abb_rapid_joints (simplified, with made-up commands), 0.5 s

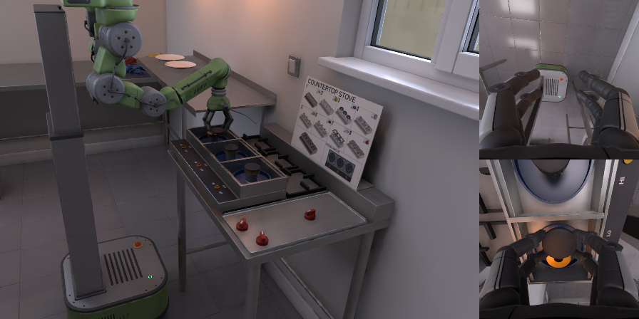R joints -9 -22 75 61 117 151 -52, 462 -138 134, 0 -1 -100, -100 3 0, 39, tips 19 -27 146, 18 28 146, -18 28 146, -18 -27 146. L joints 88 -55 78 90 119 149 -145, 90 453 121, 0 0 -100, 100 6 0, 60, tips 18 38 147, 18 -38 146, -18 -38 146, -18 38 146. Torso joints 757. Base. Camera -150 -1539 728, 41 80 -43, 90 -44 5
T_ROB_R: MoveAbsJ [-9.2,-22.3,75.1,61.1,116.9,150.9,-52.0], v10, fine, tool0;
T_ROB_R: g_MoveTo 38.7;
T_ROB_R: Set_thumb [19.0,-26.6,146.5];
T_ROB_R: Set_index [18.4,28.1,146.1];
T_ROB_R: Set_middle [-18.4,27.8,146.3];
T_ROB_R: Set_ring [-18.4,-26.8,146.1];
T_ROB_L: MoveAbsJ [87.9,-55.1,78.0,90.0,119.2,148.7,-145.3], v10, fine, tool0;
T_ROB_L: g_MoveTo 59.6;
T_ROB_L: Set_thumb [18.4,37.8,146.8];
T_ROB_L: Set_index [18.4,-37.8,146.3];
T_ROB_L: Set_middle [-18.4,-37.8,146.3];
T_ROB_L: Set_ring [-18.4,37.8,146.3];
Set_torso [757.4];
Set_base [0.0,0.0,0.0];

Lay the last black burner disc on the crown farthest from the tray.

T_ROB_R: MoveAbsJ [-16.8,-16.4,68.5,61.4,118.8,149.3,-42.8], v150, fine, tool0;
T_ROB_R: g_MoveTo 24.0;
T_ROB_R: Set_thumb [18.6,-8.2,140.3];
T_ROB_R: Set_index [20.4,3.1,137.1];
T_ROB_R: Set_middle [-16.4,2.8,137.3];
T_ROB_R: Set_ring [-16.4,-2.8,138.1];
T_ROB_L: MoveAbsJ [88.0,-55.0,77.9,90.0,119.3,148.8,-145.4], v10, fine, tool0;
T_ROB_L: g_MoveTo 60.0;
T_ROB_L: Set_thumb [18.4,37.6,147.0];
T_ROB_L: Set_index [18.4,-38.5,147.1];
T_ROB_L: Set_middle [-18.4,-38.5,147.1];
T_ROB_L: Set_ring [-18.4,38.5,147.1];
